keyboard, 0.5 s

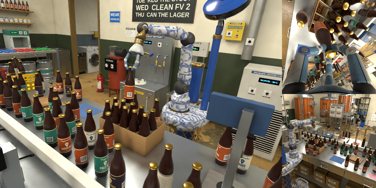R -43 229 1063, -22 92 -33, -54 -39 -75, 20, tips 0 -16 145, 13 7 145, -19 11 146. Base. Camera 632, 2 34 94, 100 -5 0

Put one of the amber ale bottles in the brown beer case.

> a32 f46 w24 x3
